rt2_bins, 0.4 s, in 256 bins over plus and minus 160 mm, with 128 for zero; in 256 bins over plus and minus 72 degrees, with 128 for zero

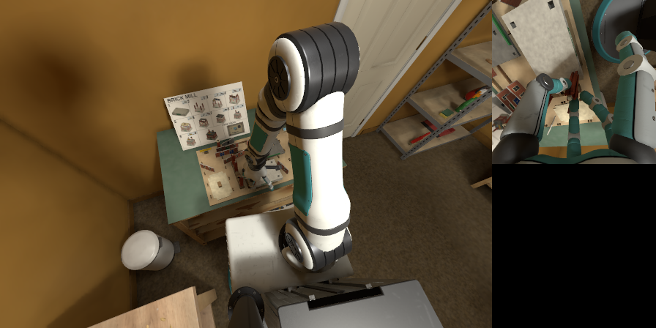R 397 75 123, 11 -2 -99, -45 89 -7, 23, tips 0 -21 147, 93 -30 143, 11 15 146, -11 15 146, -94 -31 142. Base. Camera 9 177 920, 50 -8 -86, -16 -99 0

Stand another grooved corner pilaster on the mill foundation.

0 132 129 153 128 128 127 204 128 128 128 136 125 122 128 128 128 128 128 128 119 125 122 128 128 128
